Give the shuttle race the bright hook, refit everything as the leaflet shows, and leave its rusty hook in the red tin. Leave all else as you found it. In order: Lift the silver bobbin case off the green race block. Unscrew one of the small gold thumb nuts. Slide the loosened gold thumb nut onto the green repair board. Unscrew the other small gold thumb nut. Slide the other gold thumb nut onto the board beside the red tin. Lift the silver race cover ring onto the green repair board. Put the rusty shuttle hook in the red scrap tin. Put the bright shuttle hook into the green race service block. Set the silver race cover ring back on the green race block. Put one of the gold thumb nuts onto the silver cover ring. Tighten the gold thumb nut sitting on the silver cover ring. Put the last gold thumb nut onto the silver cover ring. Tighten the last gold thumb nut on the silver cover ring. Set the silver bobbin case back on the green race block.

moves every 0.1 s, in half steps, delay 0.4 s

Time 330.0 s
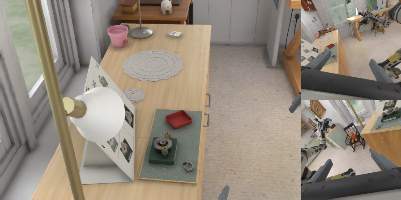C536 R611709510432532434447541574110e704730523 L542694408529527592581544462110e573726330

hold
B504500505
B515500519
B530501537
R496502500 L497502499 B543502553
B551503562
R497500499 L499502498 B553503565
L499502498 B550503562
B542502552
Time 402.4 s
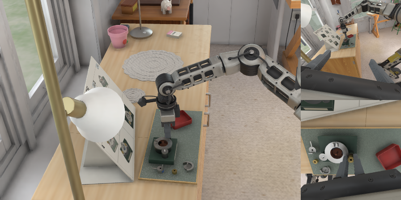C536 R498740527500600501484499599015e568669533 L515694380499527596589544488110e568726315

R501500502500386500500
R501500502500386500500e500498500
R498500501500386500500
R498500501500386500500
R498500501500386500500e498496496
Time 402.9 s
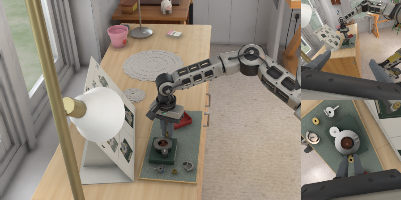C536 R498740527500600500406500535015e568670533 L515694380499527596589544488110e568726315

R498500501500386500500
R498500501500392500500
R498500501500432500500
R498500501500474500500
hold
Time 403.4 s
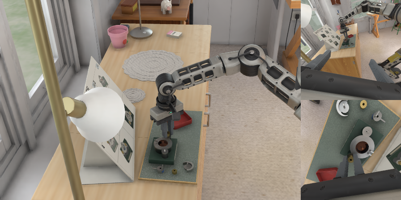C536 R498740527500600500423500437015e568669533 L515694380499527596589544488110e568726315

hold
R498500501500502500510
hold
hold
hold
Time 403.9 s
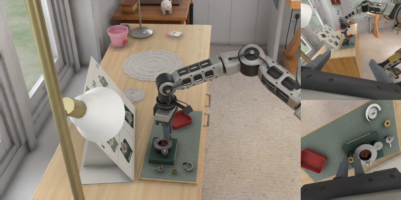C536 R498740527500600500464500407015e568670533 L515694380499527596589544488110e568726315

R500498500502508499500
R500500500502548499500
R499500498500590500500
R500500500500612500500e498494496
R500500500500616500500
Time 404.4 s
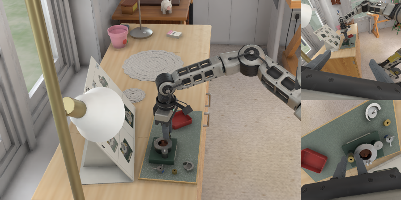C536 R498740528500600500464500407025e568670533 L515694380499527596589544488110e568726315

R500500500501618502500
R498500501501616502500
R500500500500616500500
R500500500500618500500
R499498498500618500500
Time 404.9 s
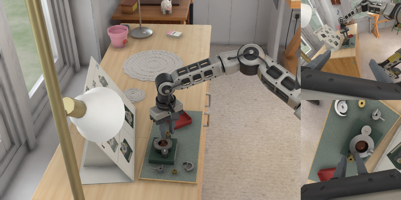C536 R498740528501600500410501457025e567668532 L515694380499527596589544488110e568726315

R500500500500616500500e497490490
R498500501501616502500
R501502502502616499500
R500500500500616500500
R500500500500618500500e498494496
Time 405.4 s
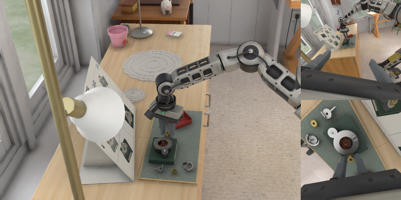C536 R498740527501600500420501559025e566664529 L515694380499527596589544488110e568726315

R502500499500618500500e500498500
R500502500502616499500e501504502
R499500498502616499500
R500500500500618500500e500500500
R500498500501618502500e503502505
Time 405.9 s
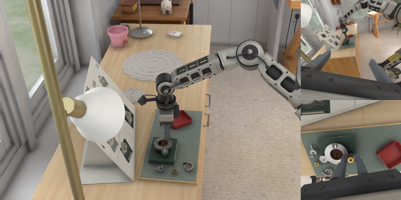C536 R498740528500600500513500599025e565661526 L515694380499527596589544488110e568726315

R501502502500616500500e502504504
R500500500500616500500e499498498
R498500501502610499500e499500498
R500500500500570500500
R500502500500526500500
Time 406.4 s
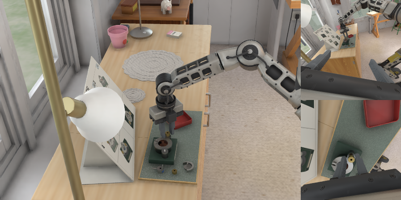C536 R498740528500600500593500536025e566661526 L515694380499527596589544488110e568726315

hold
hold
R500500500500500500475
hold
hold
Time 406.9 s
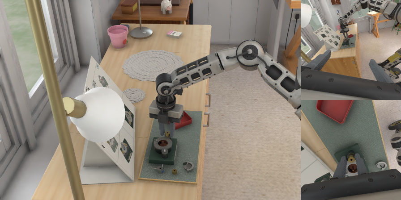C536 R498741528500600500593500463025e565661526 L515694380499527596589544488110e568726315

hold
R498500501500492500500
R498500501500456500500
R498500501500418500500
R498500501500398500500
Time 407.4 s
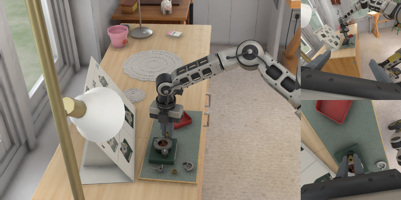C536 R498741528501600500593499463015e565661526 L515694380499527596589544488110e568726315

R497500499498394501500
R497500499498392501500e506518515
R498500501500392500500
R498500501500392500500
R498500501500394500500
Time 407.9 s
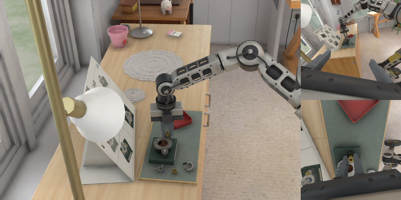C536 R498741528501600500599499512015e566663528 L515694380499527596589544488110e568726315

R498500501500394500500
R500500500499392498500e503516510
R500500500499392498500
R500500500499394498500
R500500500500394500500
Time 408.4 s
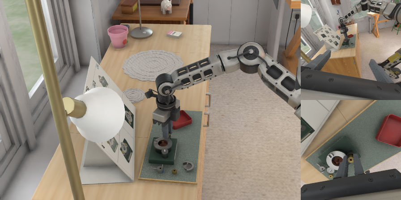C536 R498741528500600501546499589015e567666531 L515694380499527596589544488110e568726315

R499500498500394500500
R500500500499394498500
R500500500499394498500
R500500500499394498500
R500500500497394499500e498494496
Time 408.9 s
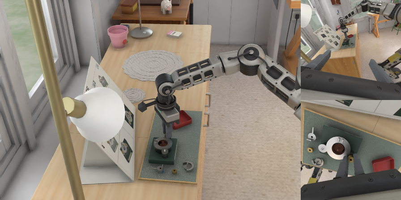C536 R498740528500600501453500588015e568669533 L515694380499527596589544488110e568726315

R500500500499394498500
R500500500500394500500
R500500500500394500500
R499500498499402498500e498498496
R500498500499438498500
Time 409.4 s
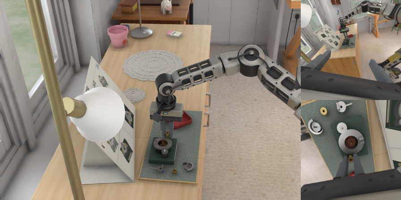C536 R498740528500600500401500510015e568670533 L515694380499527596589544488110e568726315

R500494500500476500500
hold
hold
hold
R500494500
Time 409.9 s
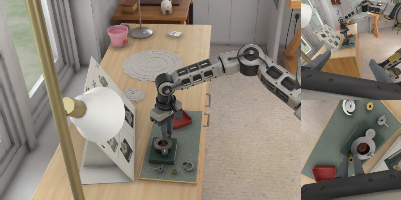C536 R498740527501600500426501433015e568669533 L515694380499527596589544488110e568726315

R501486502500504500500
R500488509500524500500
R501496520500550500500
R501510531500576500500
R501522540500592500500
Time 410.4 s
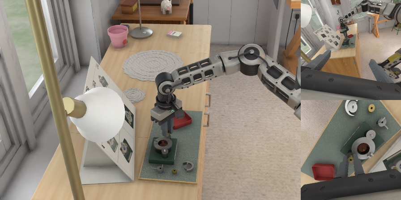C536 R498739527500600500427501431015e568669533 L515694380499527596589544488110e568726315

R503536544500598500500
R502544542500598500500
R501546531500598500500
R500542521500596500500
R501530511500584500500
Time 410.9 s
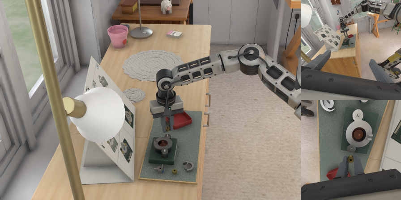C536 R498741535501600500401501485015e568669533 L515694380499527596589544488110e568726315

R500522504500566500500e498510501
R500514500501538502500
R500512500
R500506500
R500506500
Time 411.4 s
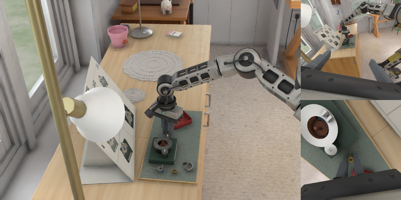C536 R499751541501600499422501563015e566672532 L515694380499527596589544488110e568726315

hold
hold
R500502500499500498511
hold
hold
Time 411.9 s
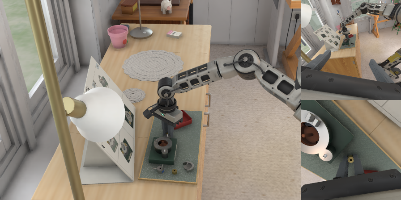C536 R499753541500600500430500571015e566673533 L515694380499527596589544488110e568726315

hold
hold
hold
R500500500
R500492500
R500486500
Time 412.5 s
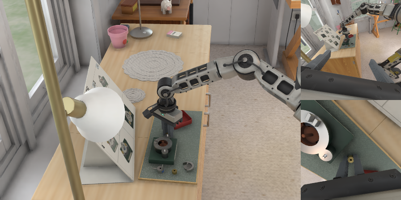C536 R499753541501600499430501571021e565674532 L515694380499527596589544488110e568726315

R500480500
R500476500501502502500
R496470497502516508500
R494462494501532515500
R494448480501546522500
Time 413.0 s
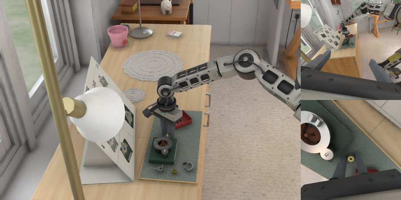C536 R499752541501600499430501571026e566673532 L515694380499527596589544488110e568726315

R493440465499554528500
R491440444495558530500
R492450430491560530500
R490466426487558532500
R492480434486556530500e518460483
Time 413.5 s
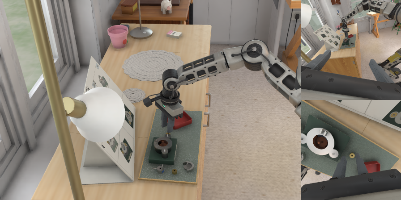C536 R497741538488599502451492587026e572666534 L515694380499527596589544488110e568726315

R494494451486548525500e512480493
R496502466486538521500e509498504
R497504481490522512500e506506506
R499502494496508505500
hold
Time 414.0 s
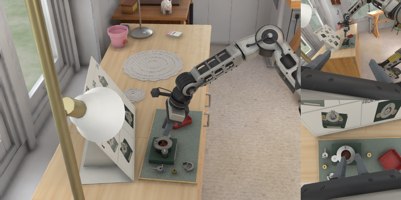C536 R495731521463593506503494600026e580653532 L515694380499527596589544488110e568726315

hold
R486504503
R472510506
R463522506
R464532508501500502500
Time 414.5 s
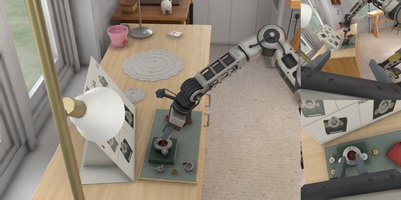C536 R495732518456590507516500599026e582653533 L515694380499527596589544488110e568726315

R473534505
R486526503
R494516501
R498508501
R500504500
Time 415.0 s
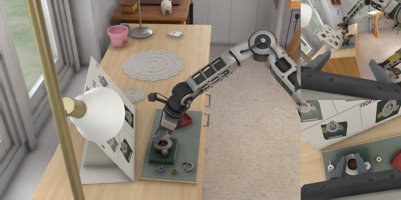C536 R487737519456590507516500599026e575656531 L515694380499527596589544488110e568726315

hold
hold
R500500500500500500474
hold
hold
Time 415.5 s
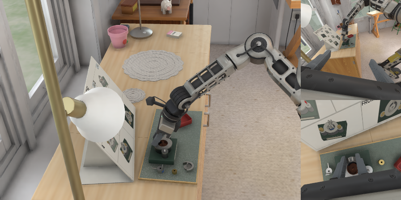C536 R486741520456589507516500599026e572658530 L515694380499527596589544488110e568726315

hold
R500496500
R500490500
R500482500
R500476500
R509474500
R522474502
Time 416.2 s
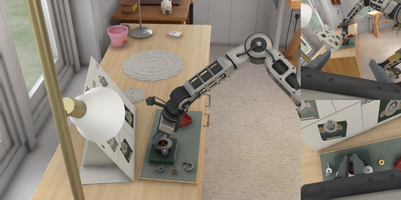C536 R486740520456590507516500599013e572658530 L515694380499527596589544488110e568726315

R543484504
R565498504
R578518502
R578540502
R563554503e526508520
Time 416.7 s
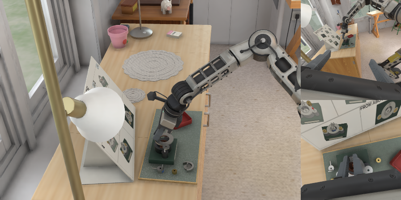C536 R488735520456589507516500599013e576655531 L515694380499527596589544488110e568726315

R542560503e505516513
R522554499e489516506
R511542499
R504526500
R501514502
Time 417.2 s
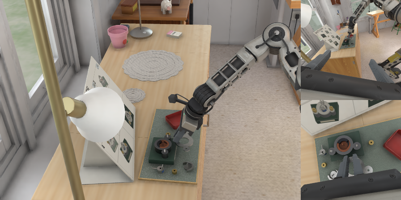C536 R506741521455589507516500599013e588653537 L515694380499527596589544488110e568726315

R500508500
R499504498
R500504500
hold
hold
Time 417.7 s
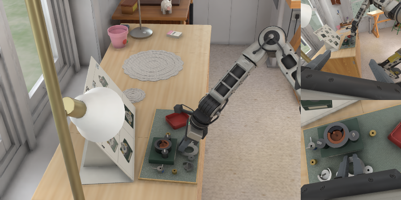C536 R509751521456589507516500599013e586657538 L515694380499527596589544488110e568726315

R500500500
hold
R500500500500500500514
hold
hold
hold
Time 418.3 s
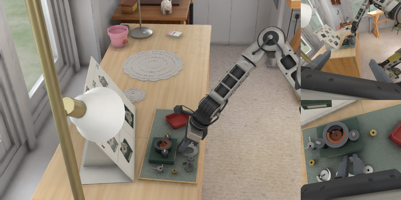C536 R509752521456589507516500599013e585657538 L515694380499527596589544488110e568726315

R500496500
R500492500
R497484499500502500500
R493474499500506500500
R481460499502508499500
R464448496502512499500
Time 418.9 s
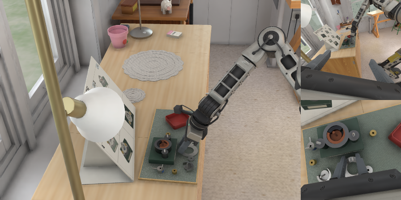C536 R509751521456589507516500599027e585657538 L515694380499527596589544488110e568726315

R449444493500514500500
R441450491500512500500e469496480
R446464492500512500500e468508487
R456482494500510500500e472512490
R471494497500506500500e478512493
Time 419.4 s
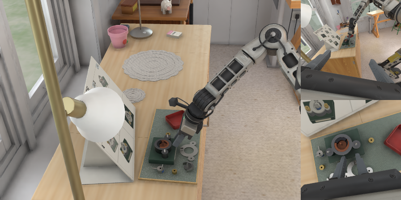C536 R503741520457589511524499597027e585653535 L515694380499527596589544488110e568726315

hold
hold
R500500500
hold
R500506500
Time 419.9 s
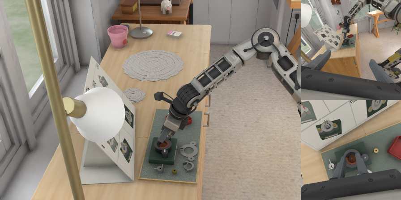C536 R492735519458590514532499595027e577654531 L515694380499527596589544488110e568726315

R500518500499500503500
R502524499
R500524500
R500520500
R500516500
R500508500
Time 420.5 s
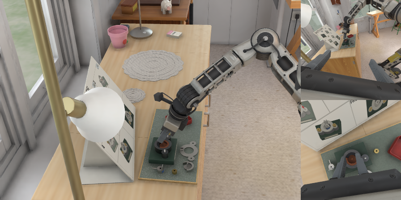C536 R492737519457589514531500595027e577655531 L515694380499527596589544488110e568726315

hold
hold
R500500500500500500473
hold
hold
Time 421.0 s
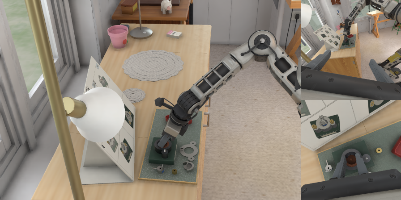C536 R492741519457589514532500595027e575656531 L515694380499527596589544488110e568726315

hold
R500498500
R500494500
R500486500
R499478498
R501474502
R506472515500506500500
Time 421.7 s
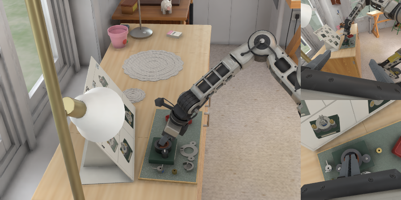C536 R492741519457589514532500595004e575656531 L515694380499527596589544488110e568726315

R512470532500510500500
R522474559500514500500
R530482582499518498500
R536492598499520498500
R539500604500518500500
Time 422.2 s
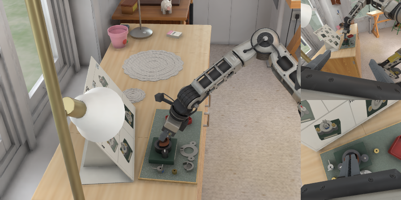C536 R493736520457589515533500594004e578655532 L515694380499527596589544488110e568726315

R539510604501518502500
R537518600502520499500e539534531
R532526590502520499500e527532524
R526532575501518502500
R516536548501516502500
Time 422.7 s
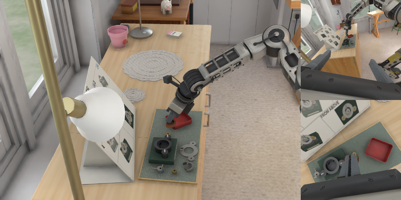C536 R501732541460589520547501588004e589657540 L515694380499527596589544488110e568726315

R509534525501512502500
R505520509502506499500
R502506504500502500500
hold
hold
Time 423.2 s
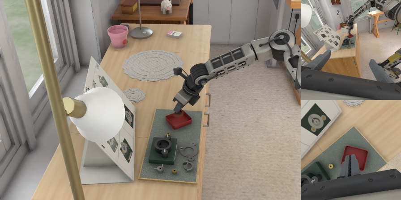C536 R509739562463589527561501579004e596665546 L515694380499527596589544488110e568726315

R499512498
R500526496
R501528497502500499500
R499522498
R500516500
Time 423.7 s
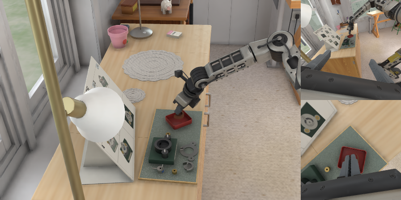C536 R509742563464589528563501578004e595665546 L515694380499527596589544488110e568726315

R500510500
hold
hold
hold
R500500500499500498523
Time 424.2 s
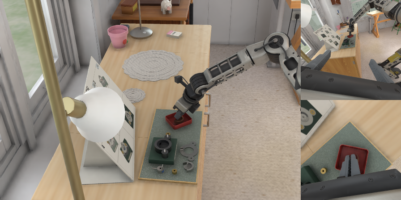C536 R509748563465589529563500578004e593666545 L515694380499527596589544488110e568726315

hold
R500500500500500500500
hold
R500498500
R500496500
R502492495501496497500
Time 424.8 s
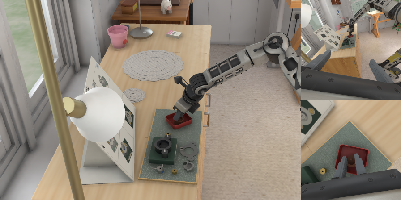C536 R509749563465589529563500578027e592667545 L515694380499527596589544488110e568726315

R502488487500488491500
R503482471500478484500
R506482452500472479500
R508482430500468479500
R510484413498466479500
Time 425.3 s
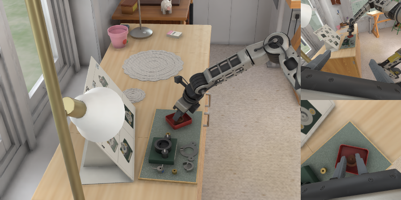C536 R509748563465589528562499578027e593666545 L515694380499527596589544488110e568726315

R512486403498466479500
R512490399496466480500
R511494397496466480500
R511494397494466480500
R513496396492464481500
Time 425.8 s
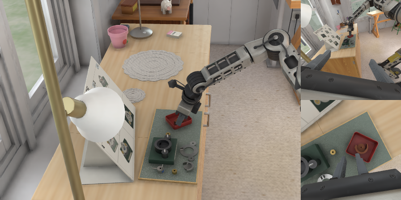C536 R511743548475595520540491591027e590662543 L515694380499527596589544488110e568726315

R514496398492464481500
R511498406492464484500
R510500416490464485500e467504481
R507504433491468487500e472510485
R506508452492474489500
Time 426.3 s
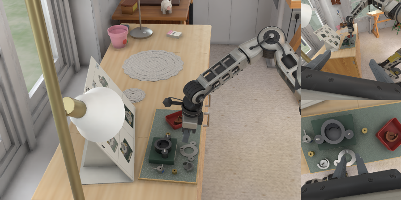C536 R514741521487599511507490599027e583656536 L515694380499527596589544488110e568726315

R505506470494482492500
R502502487
hold
hold
R500500500500500500500
